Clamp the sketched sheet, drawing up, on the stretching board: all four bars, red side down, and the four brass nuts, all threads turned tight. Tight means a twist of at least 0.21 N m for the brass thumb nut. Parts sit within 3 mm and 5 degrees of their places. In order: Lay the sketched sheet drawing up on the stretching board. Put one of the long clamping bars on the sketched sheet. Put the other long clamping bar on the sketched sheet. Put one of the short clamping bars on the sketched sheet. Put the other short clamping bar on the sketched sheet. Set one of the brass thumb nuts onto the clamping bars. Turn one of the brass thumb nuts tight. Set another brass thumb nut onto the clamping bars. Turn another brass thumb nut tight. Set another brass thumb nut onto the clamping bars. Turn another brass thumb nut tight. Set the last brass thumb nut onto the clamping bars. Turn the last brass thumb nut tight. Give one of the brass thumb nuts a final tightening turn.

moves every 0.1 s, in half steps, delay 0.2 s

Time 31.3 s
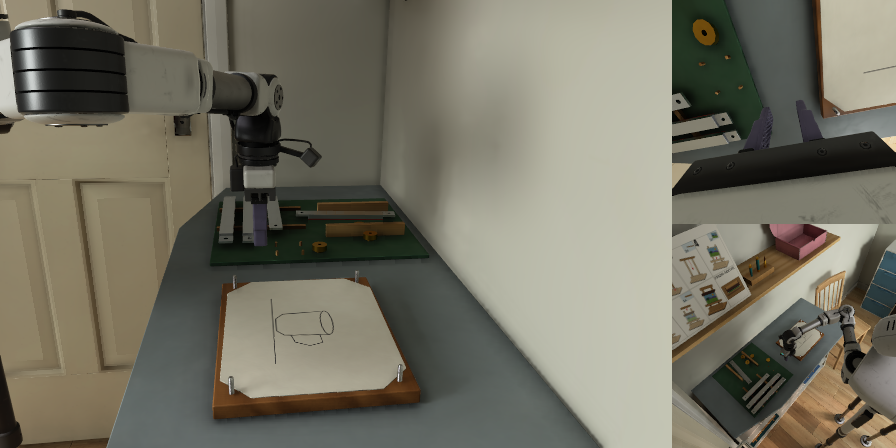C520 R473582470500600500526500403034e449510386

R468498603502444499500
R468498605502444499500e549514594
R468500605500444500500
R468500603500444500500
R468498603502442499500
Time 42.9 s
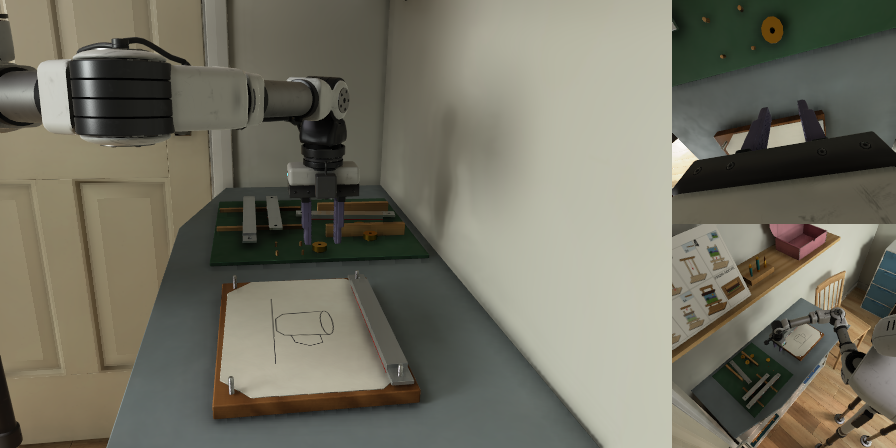C520 R498582470502600499599498514038e453516391

R449498598
R449498596
R449498596
R449498598
R449498598
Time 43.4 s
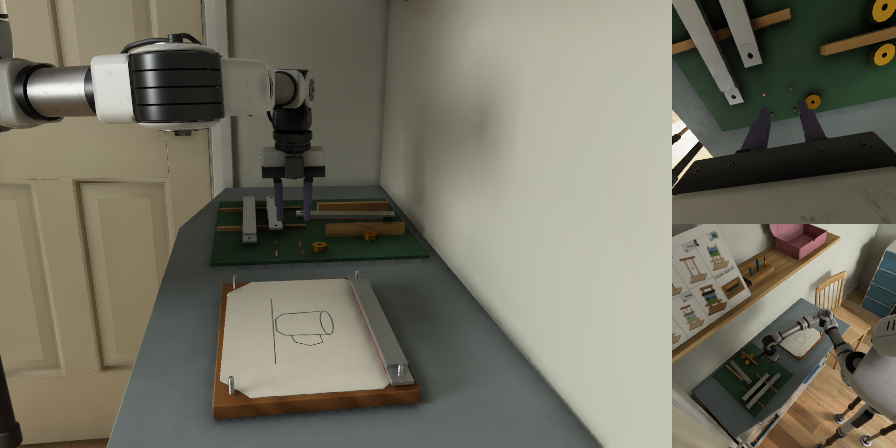C520 R484582497502600500599498514038e462515409

R451498595501502502500
R451498595
R449498598
R449498598e509510594
R452500595
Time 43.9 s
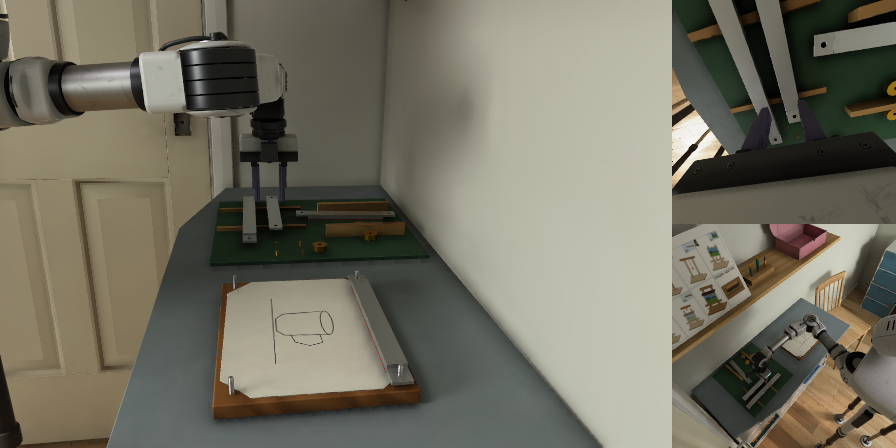C520 R470581524501600500599499513038e468515433

R458506580
R466510565
R478520543
R489526525
R495518510
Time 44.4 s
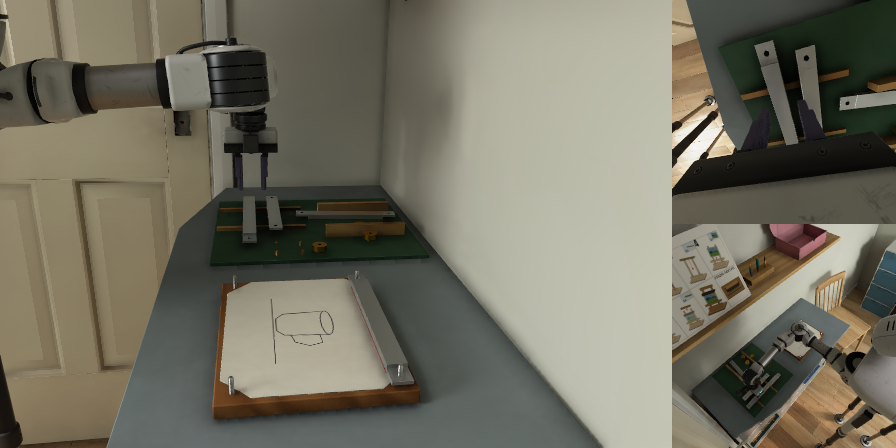C520 R460583543501600500599499513038e468518453

R499506503
hold
hold
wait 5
R498514488
R496528480
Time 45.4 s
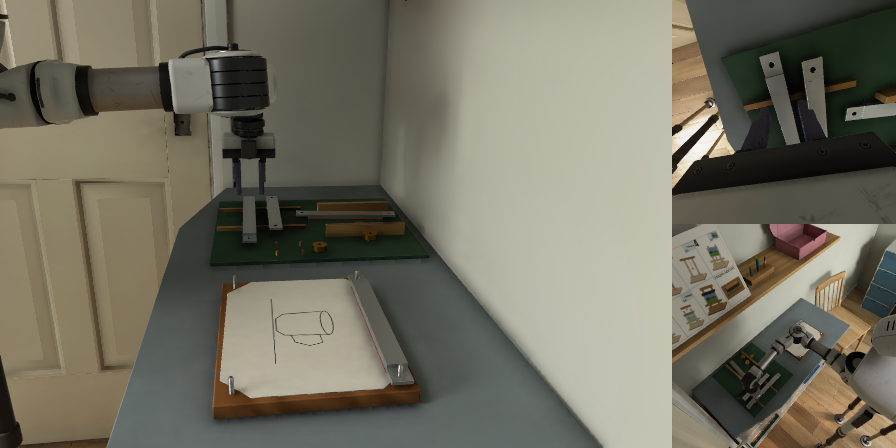C520 R459586545501600500599499513038e468519455

R498536486500498500500
R501532496
R500520500
hold
hold
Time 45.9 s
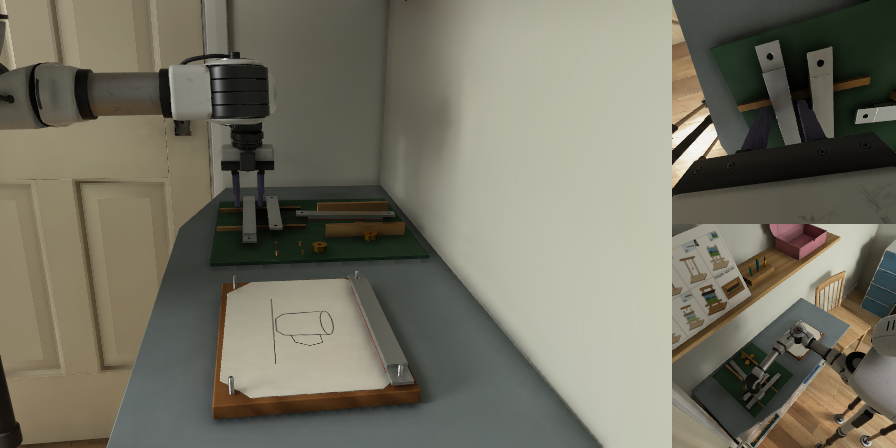C520 R459593542501600500599499514038e468522453

R500500500500500500475
hold
hold
hold
hold
hold
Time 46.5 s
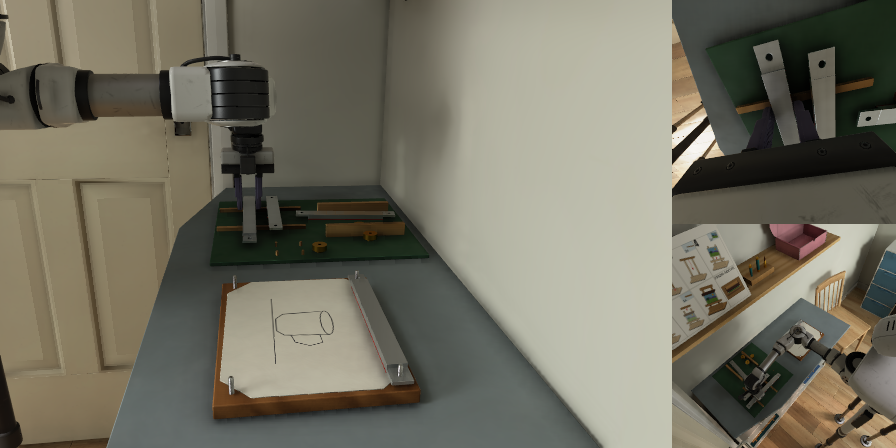C520 R459593542501600500599499514025e468522453

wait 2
R499472498
R502448493
R506448473
R511462448
R517478421
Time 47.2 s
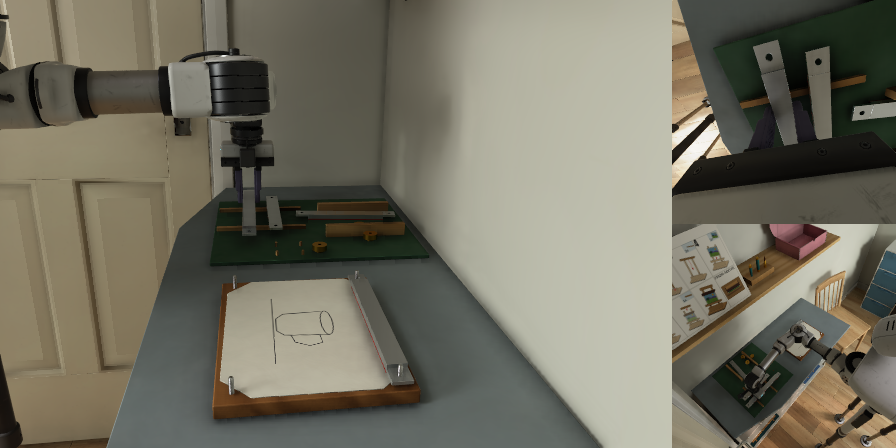C520 R459586541501600500599499514025e468518449

R520490404
R519498395
R519498395
R519498395
R521498393e471502396
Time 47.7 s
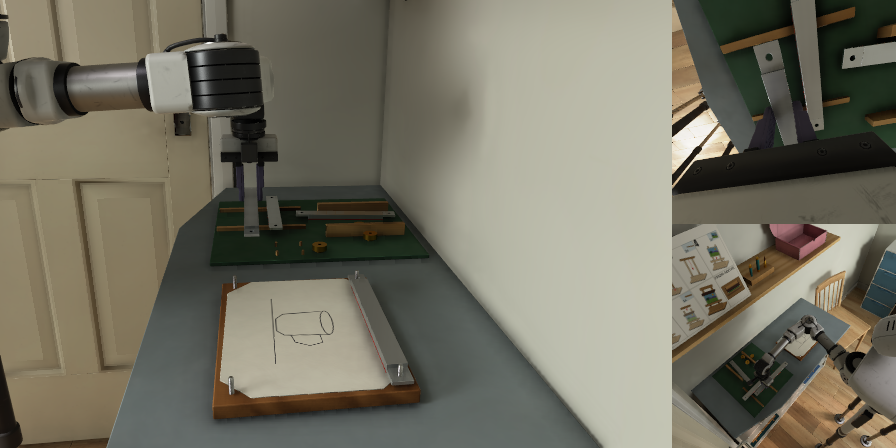C520 R464583517501600501599499514025e467515424

R521498393
R521498395
R521500395
R521498395
R521498395
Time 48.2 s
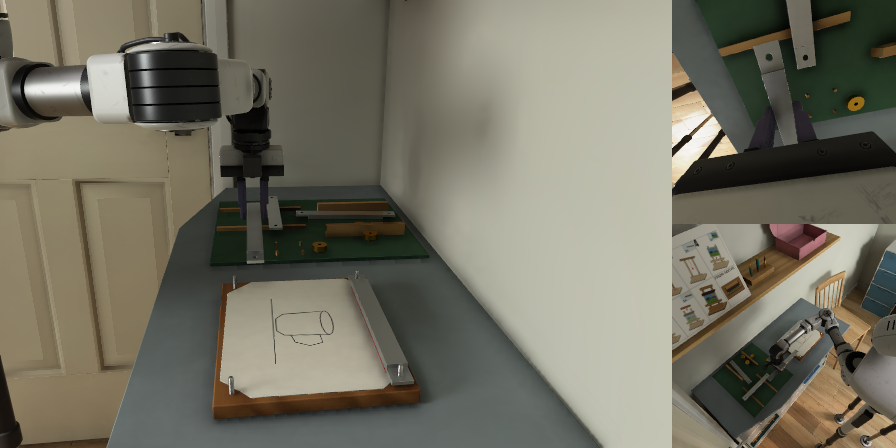C520 R469582488501600500599499514025e456515396

R519498395
R521498395
R521498395
R521500395
R520500397e433508448
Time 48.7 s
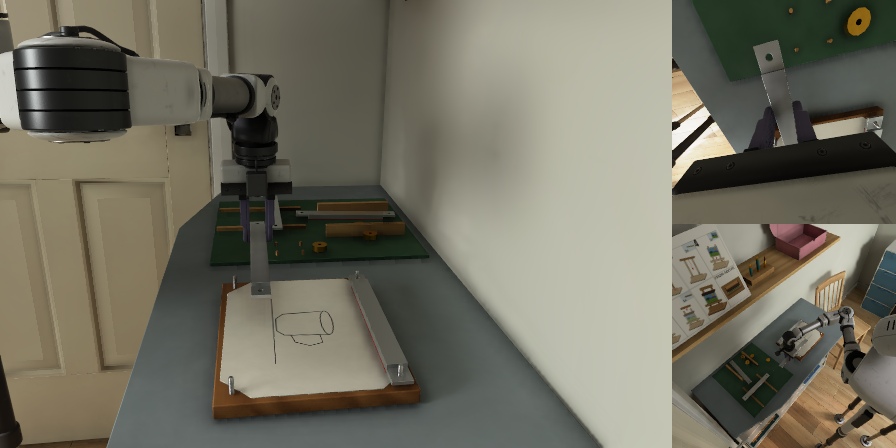C520 R475582459501600500599499514025e438513374

R518498410e440506456
R516498430
R509498455
R504500473
R503500489
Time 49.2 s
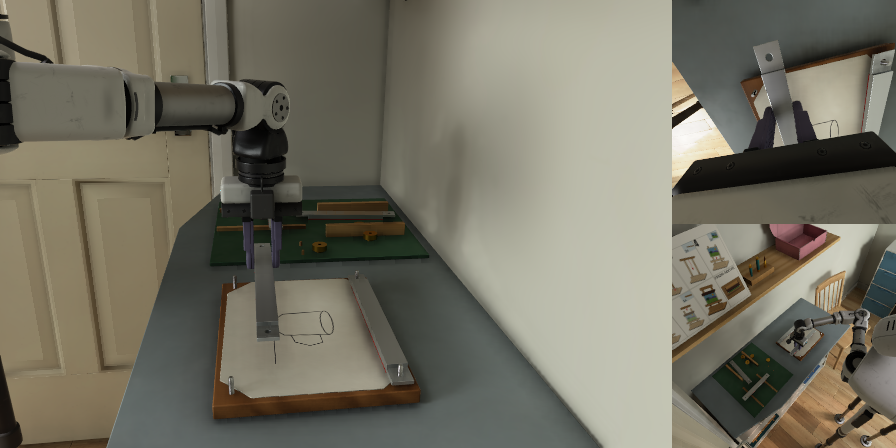C520 R480582435501600500599499514025e424514364

hold
R500498500
hold
hold
hold
hold
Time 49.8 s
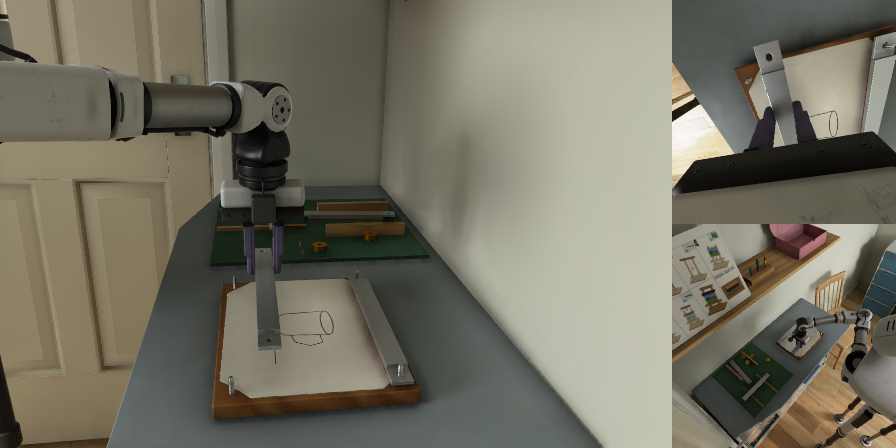C520 R480582433501600499599499514025e423514363

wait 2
R481504485499498498500
R463510470497498499500
R455512464
R460514467
R474518479
R489520491
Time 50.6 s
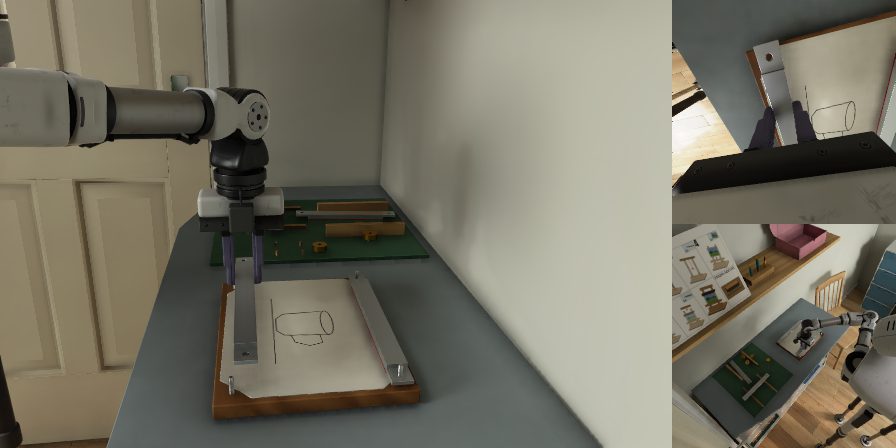C520 R472585426501600498599499515025e413515358

R497518499
R501514502
hold
R500502500
hold
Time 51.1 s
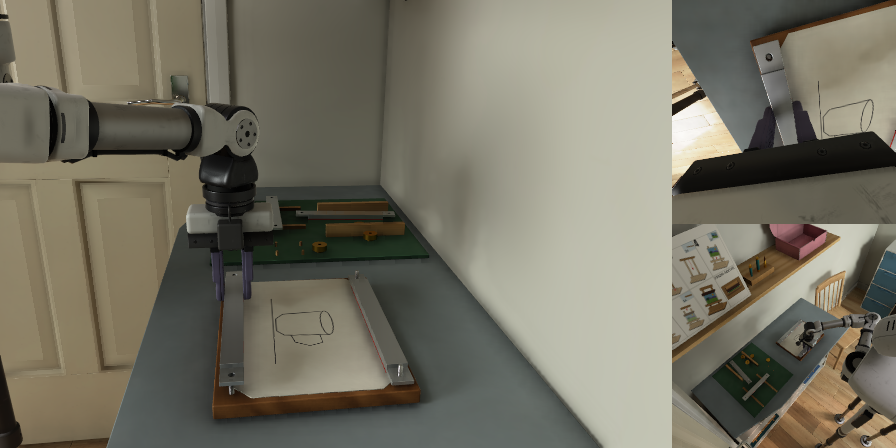C520 R470589425501600498599499515025e412516358

R500500500500498500500
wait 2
R500500500
R498504501
R498512501
R500516500
R499516498
R499512498500500500513
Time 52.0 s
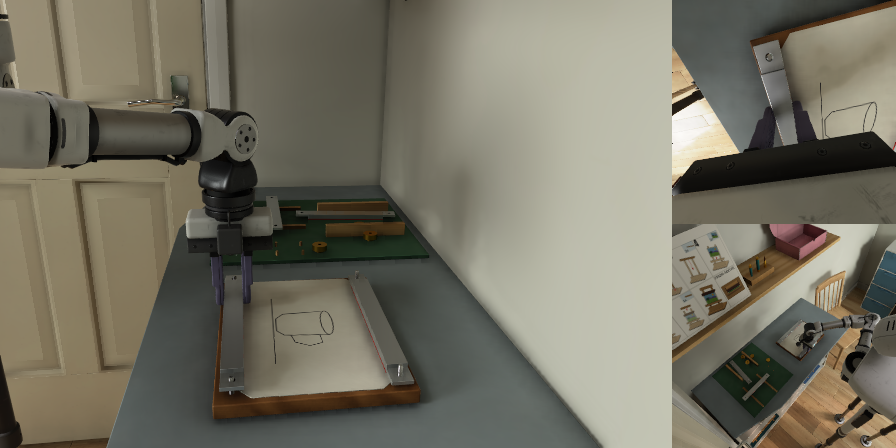C520 R470591425501600499599499515025e412518358

R500506500
R500504500
hold
hold
hold
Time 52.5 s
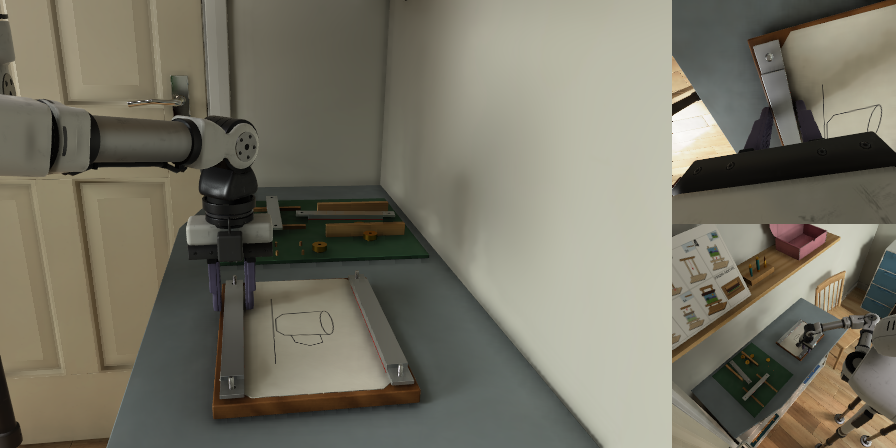C520 R470593425501600499599499515038e412518358

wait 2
R500474500
R500452506
R500454527
R502468552
R503482575
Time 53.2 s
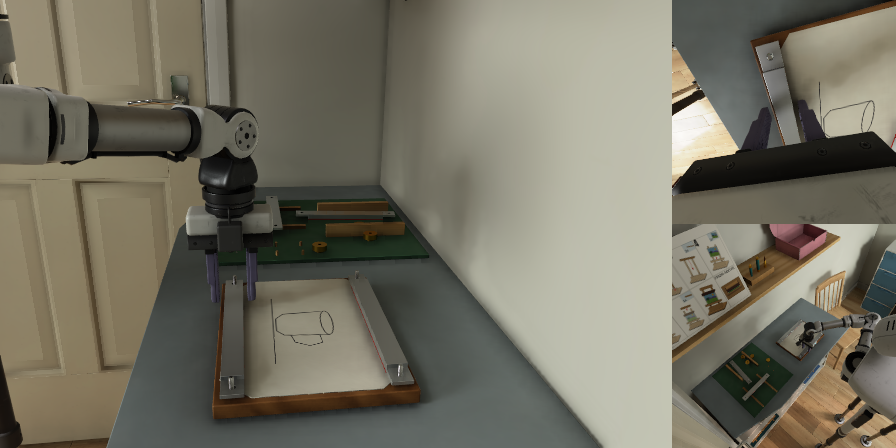C520 R470586426501600499599499515038e413515358

R501492594
R501498602e588506554
R501498602500502500500e586508559
R501498602
R502498604
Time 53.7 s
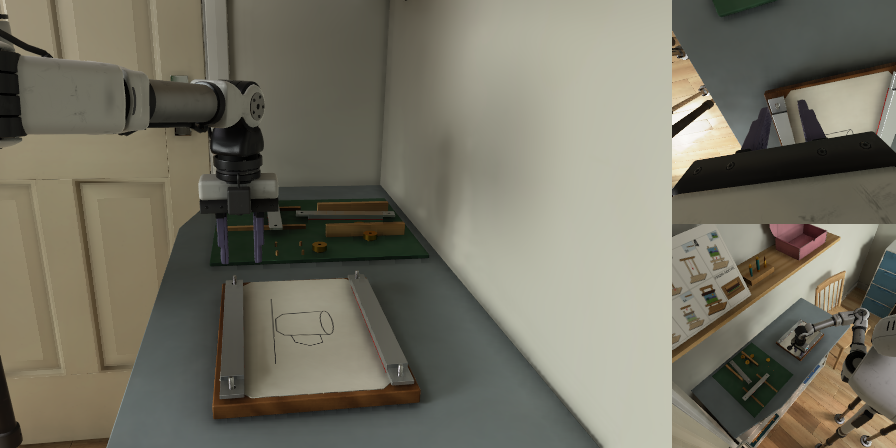C520 R470583449501600498599499515038e434514371

R502498604
R503498602
R503498602
R501498602
R501498602
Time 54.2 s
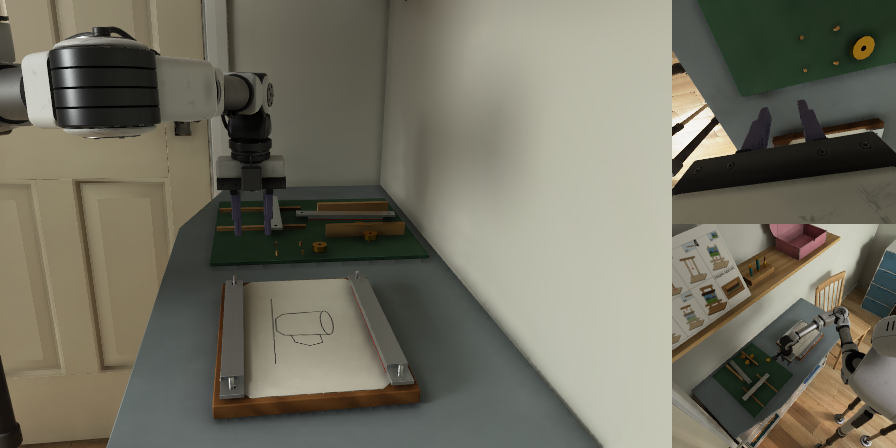C520 R471582478501600499599499515038e454514393

R502498604500502500500
R502500604
R503500602
R503498602502500499500e525510597
R503498602e519512599
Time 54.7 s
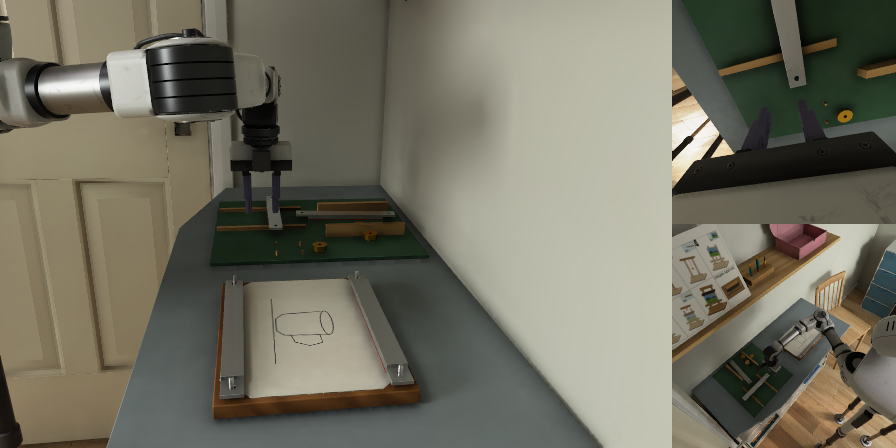C520 R471582506501600498599499514038e466514420

R503498602e513512599
R502500600e506506597
R502504585e501508582
R502510565502502499500e498508559
R501520542e498510539
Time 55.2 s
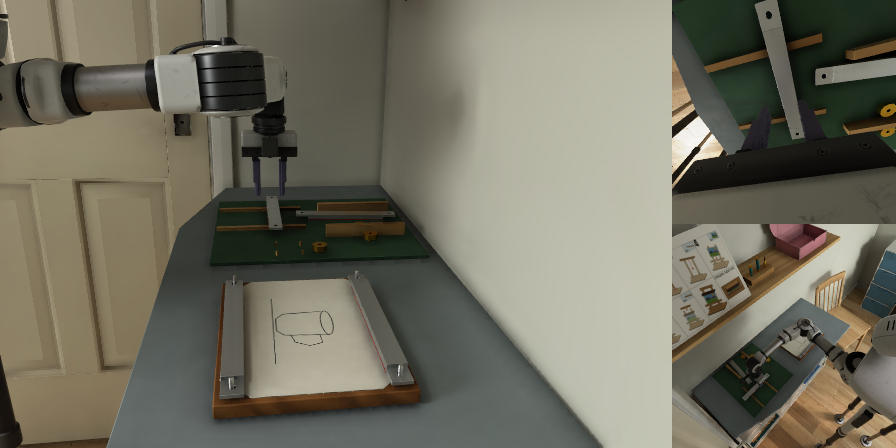C520 R472581534501600499599499514038e468517446

R502526525e498512521
R501518510e500512513
R501506502
hold
hold
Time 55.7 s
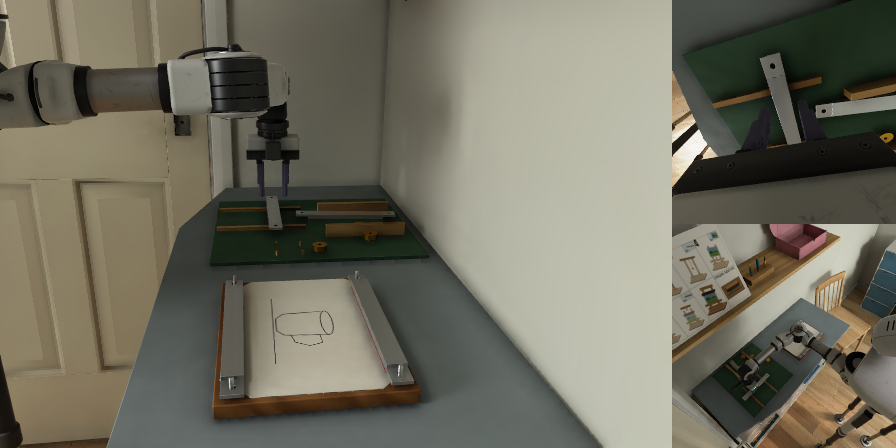C520 R472586542501600500599499513038e468520452

hold
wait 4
R501514489500498500500
R502528479500496500500
R501536483
R500532494
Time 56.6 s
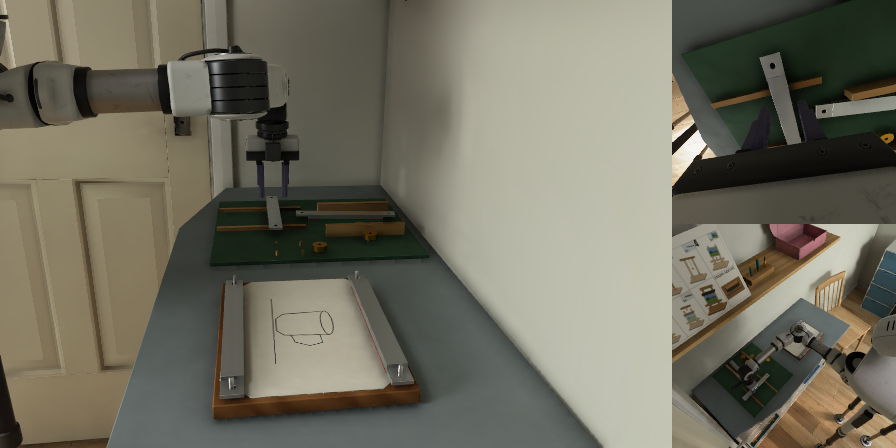C520 R472588541501600500599499514038e468521450

R500520500
hold
hold
R500500500500500500475
hold
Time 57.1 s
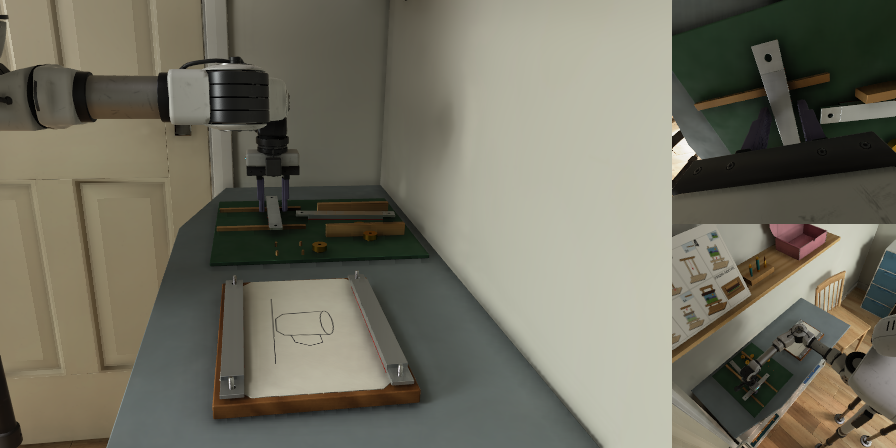C520 R472593539501600500599499514038e468523449

hold
hold
hold
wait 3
R500472500
R502448493500502500500
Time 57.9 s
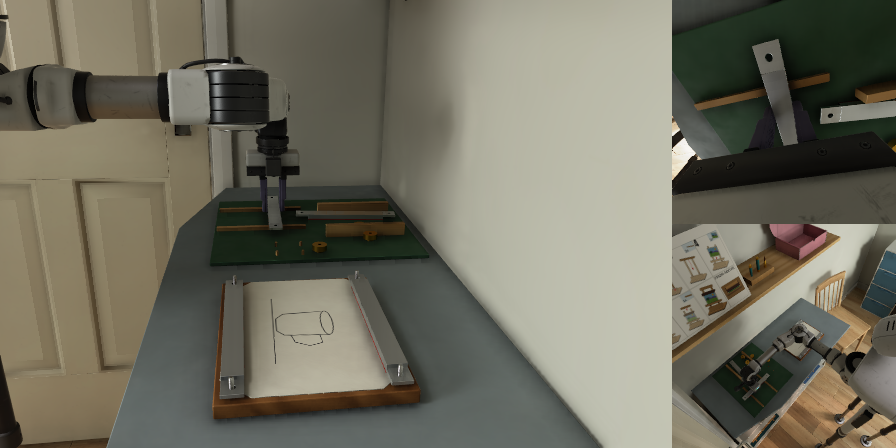C520 R472593539501600500599499514025e469523449

R510446472500514500500
R520460445500530500500
R529476419500542500500
R534488403500550500500
R536494396498554501500
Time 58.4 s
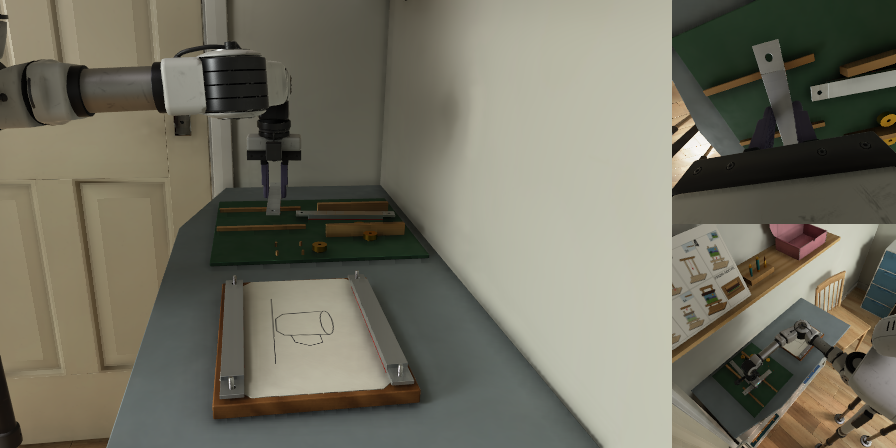C520 R475583531501600500600499499025e468516438

R536494396498554501500
R536494396500554500500
R538492396500554500500
R539492397500554500500e470494417
R537494398498554501500e466496420
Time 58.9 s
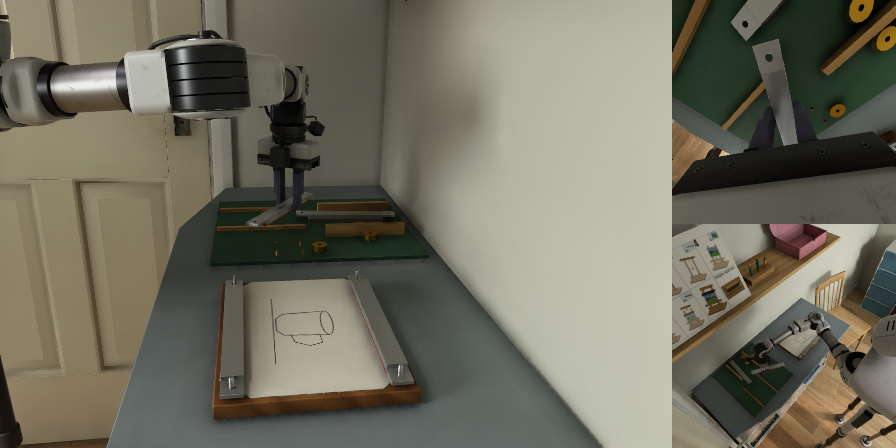C520 R485581503501600500587499451025e463513412

R536494396498554501500e463494424
R538494396500554500500e464496432
R538494396500554500500
R537494398500554500500
R532496410498548501500
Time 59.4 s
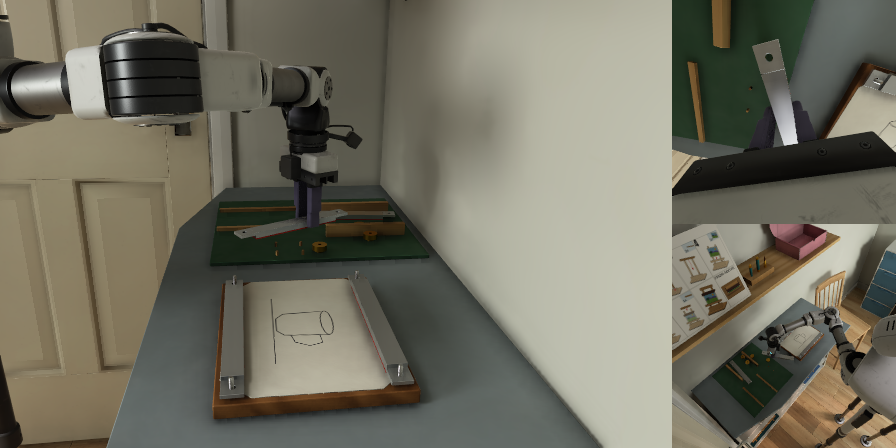C520 R496579474501600500551500414025e453512392

R528496424497540499500
R521496447499528498500
R511496469500516500500
R504498486500508500500
hold
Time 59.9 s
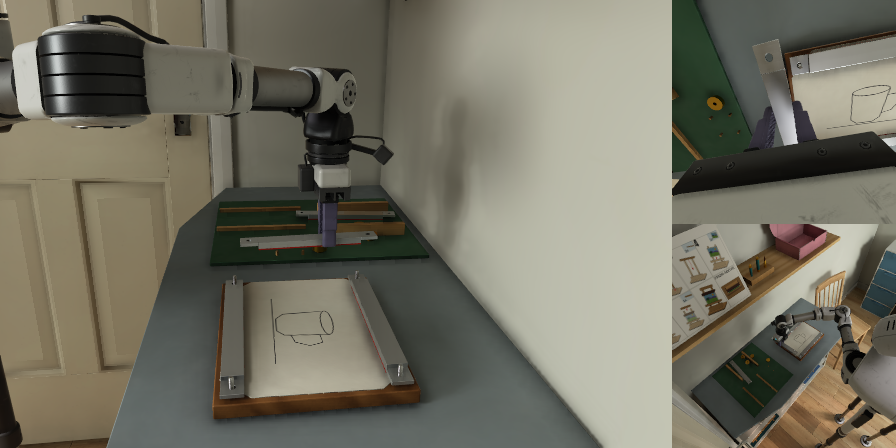C520 R503578454501600500517500401025e446511383

hold
hold
hold
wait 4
R490514488
R479530475499498503500
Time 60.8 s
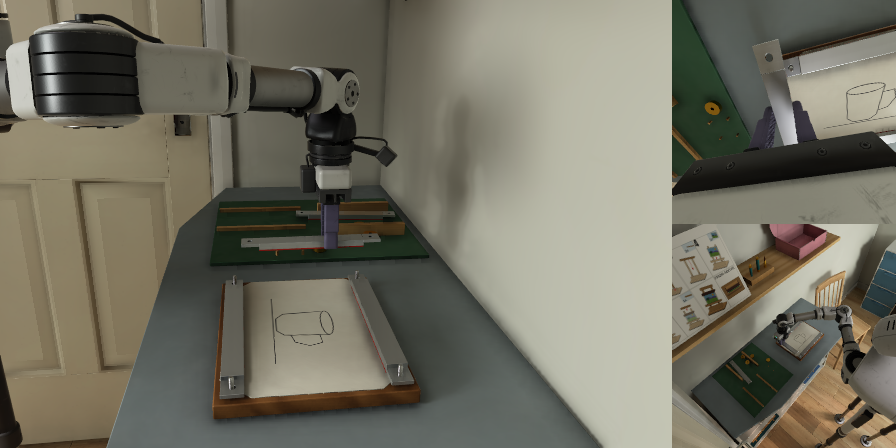C520 R503578453501600500514499401025e446511383

R476538470
R477538474
R485532486
R494524495
R500516500
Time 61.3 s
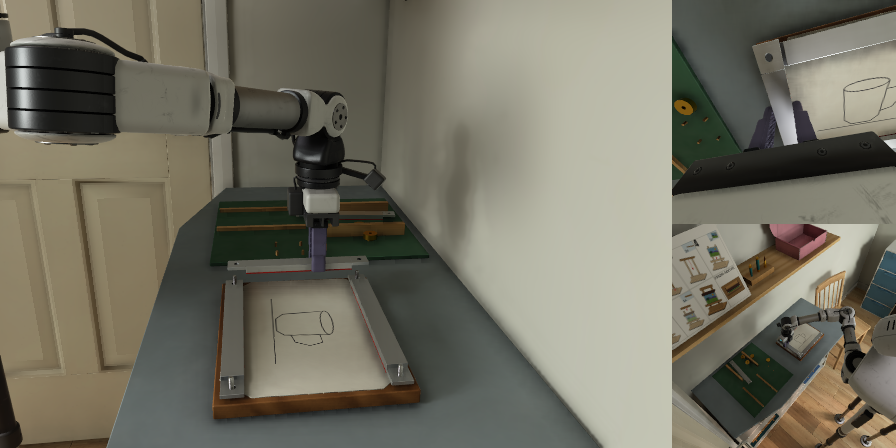C520 R498587447501600499515499401025e442515378

R500512500
R500506500
hold
hold
R501502502
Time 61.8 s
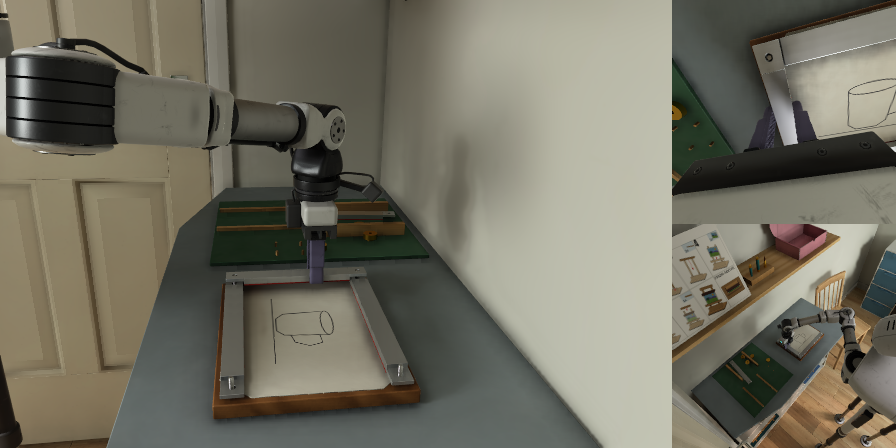C520 R498590447500600499515499401025e442516378

R501504502
R499506503
R498508501
hold
R501502502
R501500502
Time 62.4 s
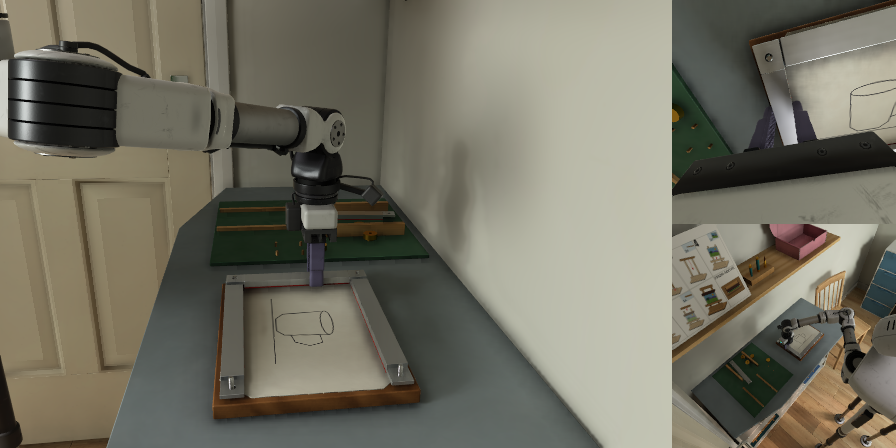C520 R498592447500600499515499401025e442517378

hold
hold
R501502502
R501506502502500499513
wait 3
R499500498
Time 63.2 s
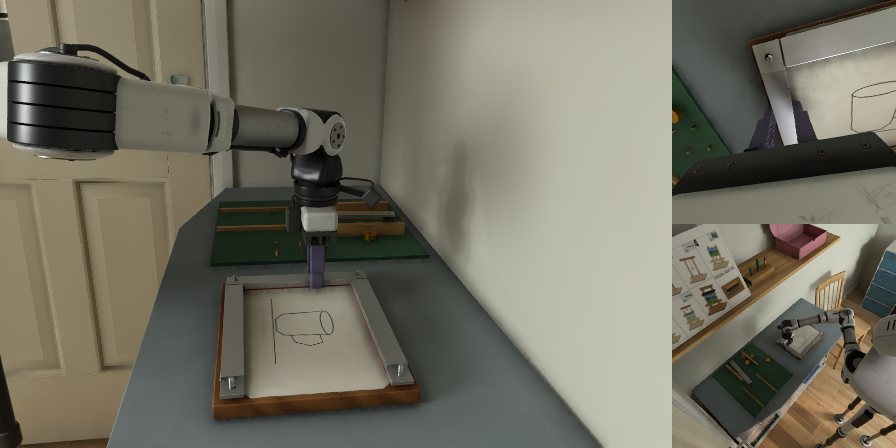C520 R498592447501600500515499401037e442517378

hold
hold
hold
R501474502498498501500
R501450508498492501496
